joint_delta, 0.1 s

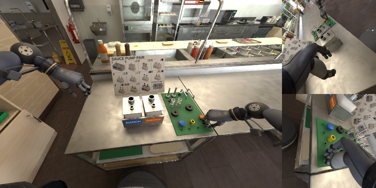R joints 57 85 -77 101 120 -53 -72, 420 -384 27, 0 0 -100, 34 94 0, 6, tips 15 34 125, 24 54 126, 6 57 126, -10 40 66, -22 39 60. L joints 98 76 -86 102 126 -82 -57, 441 322 232, -1 0 -100, -10 100 0, 44, tips 15 -17 124, 23 -76 126, 6 -77 125, -10 -40 66, -21 -39 59. Torso joints 647. Base. Camera 132 5 562, 71 4 -71, 6 -100 0

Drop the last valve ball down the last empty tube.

R504502504505498495507494t501511497i500501499m500496498r500500497l501500497 L500500500500500500500499t500501500i500500500m500500500r500500500l500499499 B500500500
